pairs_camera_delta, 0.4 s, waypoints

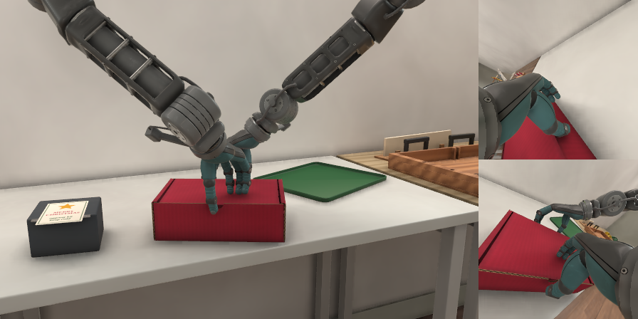R -31 74 842, 8 93 36, 42 -35 84, 71, tips 15 5 124, 21 89 125, 4 92 126, -13 89 121. L -28 60 1019, -13 99 5, 92 15 -35, 60, tips 15 -9 124, 21 -84 125, 4 -84 125, -13 -85 122. Base. Camera 1145, -1 -97 -22

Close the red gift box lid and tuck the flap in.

R: position x=+0 y=-5 z=-3 rotation rx=-0.2 ry=-0.1 rz=+0.2 grip=-1 thumb thumb_x=+0 thumb_y=+0 thumb_z=+0 index index_x=+0 index_y=+0 index_z=+0 middle middle_x=+0 middle_y=-1 middle_z=+0 ring ring_x=+0 ring_y=+0 ring_z=+0 | L: position x=+0 y=+0 z=+0 rotation rx=+0.0 ry=+0.1 rz=+0.1 grip=+1 thumb thumb_x=-2 thumb_y=+1 thumb_z=+1 index index_x=+0 index_y=+0 index_z=+0 middle middle_x=+0 middle_y=+1 middle_z=+0 ring ring_x=+0 ring_y=+0 ring_z=+0 | base forward=+0 left=+0 turn_left=+0.0
